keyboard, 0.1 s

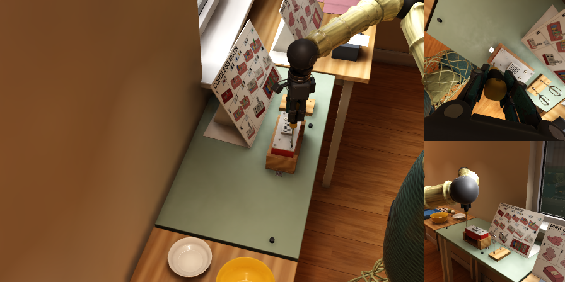R 223 1112 1122, 0 100 0, -4 0 100, 31. Base. Camera 1393, -3 74 67, 100 4 0

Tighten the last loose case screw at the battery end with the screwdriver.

> q11 x9
